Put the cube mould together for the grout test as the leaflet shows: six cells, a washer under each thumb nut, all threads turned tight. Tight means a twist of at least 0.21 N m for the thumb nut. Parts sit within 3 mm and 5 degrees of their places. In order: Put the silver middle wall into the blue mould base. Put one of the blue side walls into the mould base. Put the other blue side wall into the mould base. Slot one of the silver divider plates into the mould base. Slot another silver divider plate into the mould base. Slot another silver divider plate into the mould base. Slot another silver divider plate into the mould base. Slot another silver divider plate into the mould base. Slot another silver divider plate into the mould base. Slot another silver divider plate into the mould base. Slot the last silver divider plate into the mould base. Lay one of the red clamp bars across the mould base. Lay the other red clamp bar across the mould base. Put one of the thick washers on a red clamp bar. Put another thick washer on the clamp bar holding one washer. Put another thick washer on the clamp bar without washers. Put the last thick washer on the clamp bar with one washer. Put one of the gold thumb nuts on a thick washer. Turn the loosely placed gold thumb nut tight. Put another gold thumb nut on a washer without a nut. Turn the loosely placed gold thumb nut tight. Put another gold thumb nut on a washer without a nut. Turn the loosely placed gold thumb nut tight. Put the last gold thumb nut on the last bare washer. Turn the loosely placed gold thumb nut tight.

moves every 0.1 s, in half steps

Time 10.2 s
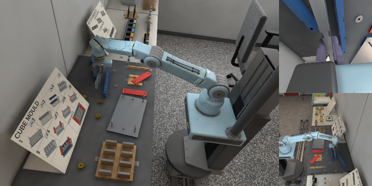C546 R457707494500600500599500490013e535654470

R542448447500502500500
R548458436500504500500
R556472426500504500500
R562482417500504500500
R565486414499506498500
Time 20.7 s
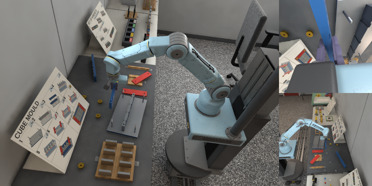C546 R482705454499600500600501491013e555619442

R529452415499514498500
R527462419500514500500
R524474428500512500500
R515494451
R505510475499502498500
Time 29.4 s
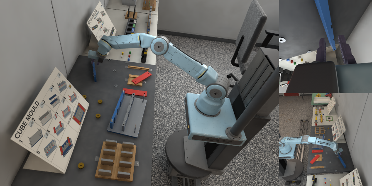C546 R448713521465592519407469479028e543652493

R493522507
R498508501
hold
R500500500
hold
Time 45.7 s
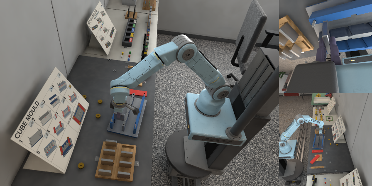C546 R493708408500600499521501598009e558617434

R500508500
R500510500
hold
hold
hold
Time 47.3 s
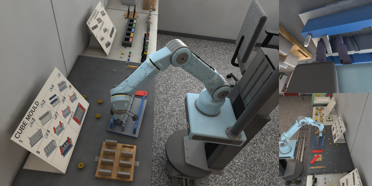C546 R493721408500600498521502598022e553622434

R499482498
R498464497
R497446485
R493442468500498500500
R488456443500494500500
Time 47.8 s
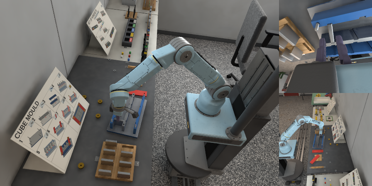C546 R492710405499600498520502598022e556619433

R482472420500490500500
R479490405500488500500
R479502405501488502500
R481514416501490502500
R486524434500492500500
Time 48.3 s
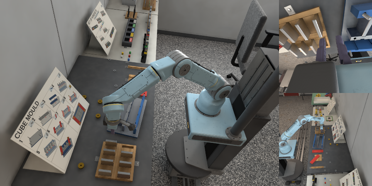C546 R487708381499600499511501599022e553629419

R493532461
R496532483
R498520497
hold
R500500500
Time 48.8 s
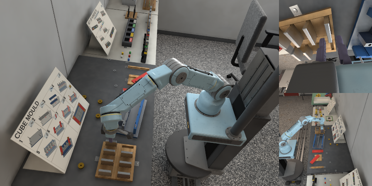C546 R485714376499600499509501600022e551635415

hold
R500502500
R500510500
R498518501
R498528501
R500534500
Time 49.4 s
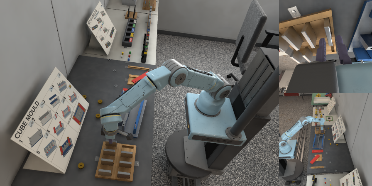C546 R485718376499600499509501600022e550636415

R500532500
R500524500499498498490
R499512503
R501504504500500500500
hold
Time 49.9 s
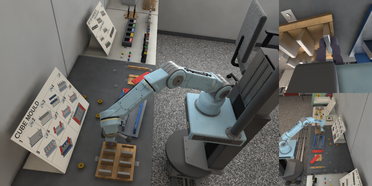C546 R485723376500600498508502600012e548639415

hold
hold
R500500500500500500488
hold
hold
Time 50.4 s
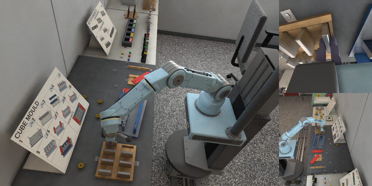C546 R485723377500600498509502600010e548638415

hold
hold
hold
hold
hold
R500482500
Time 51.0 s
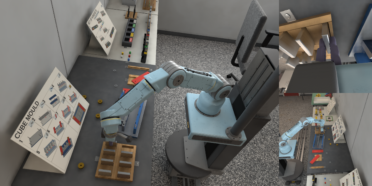C546 R485723377500600499509501600009e548638415

R501460504
R504430517
R507414532
R509412549500502500500
R512426564500504500500
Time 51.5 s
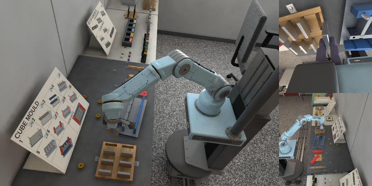C546 R487703385500600498510502600009e554627421

R516444581500506500500
R519464591502508499500
R521484597502510499500
R521496597503510501500
R521510597503510501500e517472554
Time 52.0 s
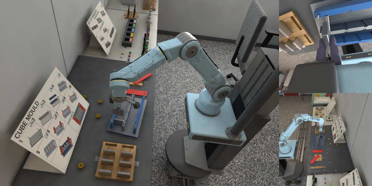C546 R493697410499600500518500598009e561613434

R520522590502508499500e512480550
R516536566500504500500
R510542536
R504532517
R501516504
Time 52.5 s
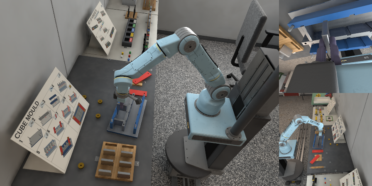C546 R496706423499600500520500598009e561612442

R502504499
R500504500
hold
hold
hold
R502498496503502501500
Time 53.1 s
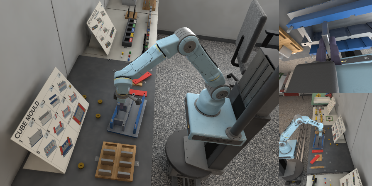C546 R496707423499600500521500598009e561612442

R503500498
R503502498
R501504502
R500506500
R500506500
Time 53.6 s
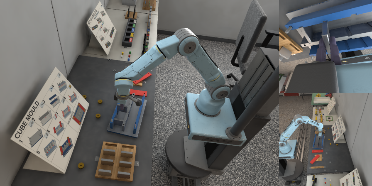C546 R496708422499600501521499598009e561612441

R500508500
R500508500
R500504500
hold
hold
R500516500
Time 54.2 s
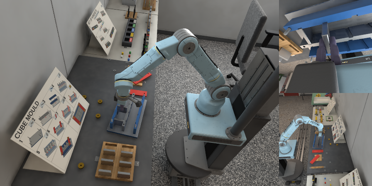C546 R496710422499600501521499598009e560613441

R500532500
R500542500
R500540500
R502532499
R500520500500502500513
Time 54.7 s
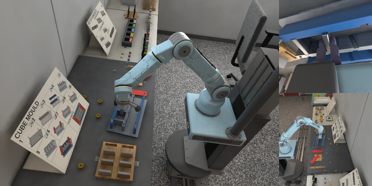C546 R496720423499600501521499598009e556617440

R500508500
hold
hold
R500500500
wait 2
R501480497
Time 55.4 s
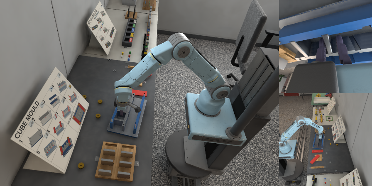C546 R496721422499600501522499598022e556618440

R500460493
R495444479500498500500
R491444462
R486458434500496500500
R482474410500494500500
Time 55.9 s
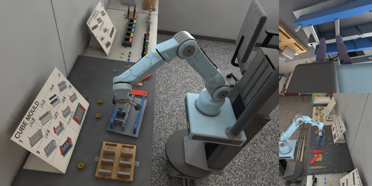C546 R495708414499600501520499598022e559615436

R481490397500492500500
R481498397500492500500
R479500395499492498500
R479500395497494499500
R481502397498494501500
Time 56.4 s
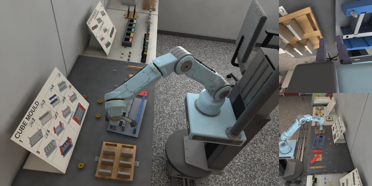C546 R489707386500600500514500599022e555625421

R482504399500492500500
R481514409500494500500
R484522426498496501500
R491530455
R498532482
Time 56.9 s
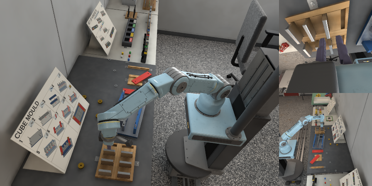C546 R484711364500600500509500600022e551642407

R499522496
hold
hold
hold
R498510501
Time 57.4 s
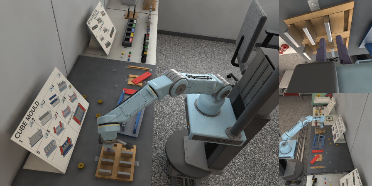C546 R484714363499600500509500600022e550643407

R497520502501498502500
R497530502
R498536501
R500534500
R500526500500502500490
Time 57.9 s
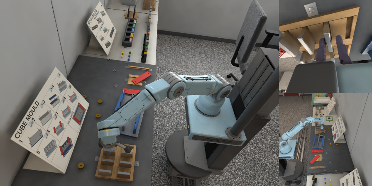C546 R484722364499600500508500600022e549646406

R501512502
R499504503
R499500503
R499500503500500500488
R500500500
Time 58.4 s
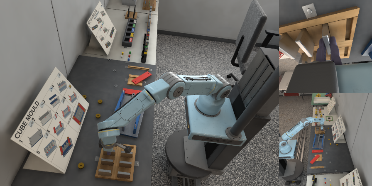C546 R484723364499600500509500600010e548647406

hold
hold
hold
hold
R501480502
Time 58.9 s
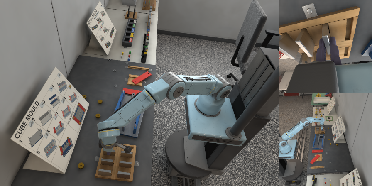C546 R484723364499600501509500600009e548647406

R502456506
R504426519
R506412534
R508412555
R512424571500502500500
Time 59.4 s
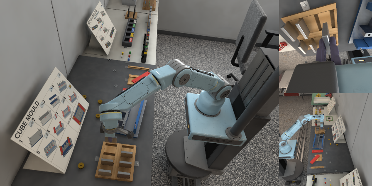C546 R485703374498600500509500600009e553634412

R515448586499504498500e521432563
R518468597501504497500e520438569
R518486604502506499500
R519492603500506500500
R521496605500506500500
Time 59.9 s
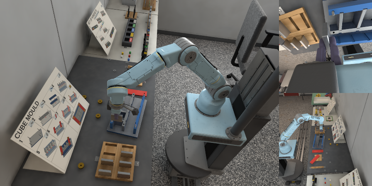C546 R491697401499600500514500599009e559617429

R519498606500506500500
R521498605500506500500
R521500605500506500500
R521508602502506499500
R519520596502506499500
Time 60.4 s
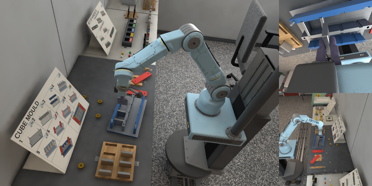C546 R497699429499600500520500598009e565608444

R516534574
R513542544
R508534519
R502518506
R500506500
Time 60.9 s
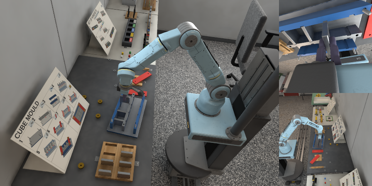C546 R499707437499600501520500598009e564609449

R500504500
hold
hold
hold
R502502499498500501500
R502504499
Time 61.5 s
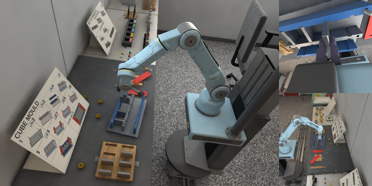C546 R499708437499600500521500598009e564609449

hold
R500502500
R500504500
R500508500
R500508500
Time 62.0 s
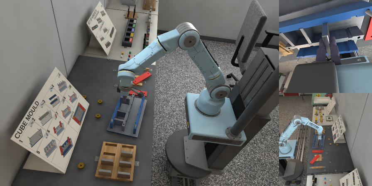C546 R499709437499600500520500598009e563609449

R500508500
hold
R500502500
hold
hold
R500514500
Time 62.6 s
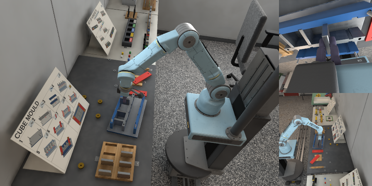C546 R499711437499600500520500598009e562610449

R500530500
R500540500
R500540500
R501532502
R501520502500500500513
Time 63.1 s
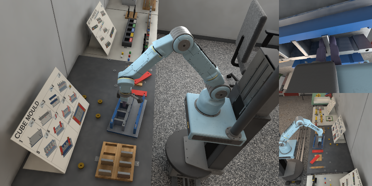C546 R499721437499600500520501598009e558614448

R502508499
hold
R500500500
hold
hold
R499478498
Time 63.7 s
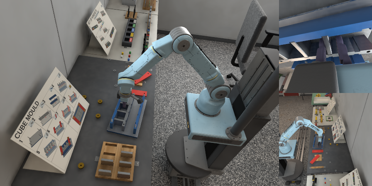C546 R499721437499600500520500598022e557615448

R500456493
R503442476
R504444456
R506458428500496500500
R508476402
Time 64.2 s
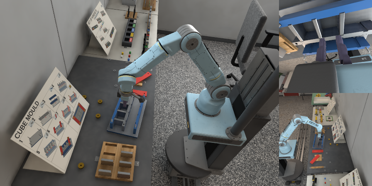C546 R500708425499600500519501598022e563609444

R509490390499496498500
R509498390499494498500
R510500391500494500500
R511500388500494500500
R509500390500494500500
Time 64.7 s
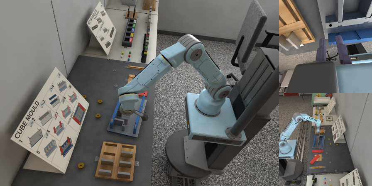C546 R503707395499600500514501599022e564613429

R508502391500494500500
R509502390498494501500
R510504391498494501500
R509510404
R506518421500496500500e489538459
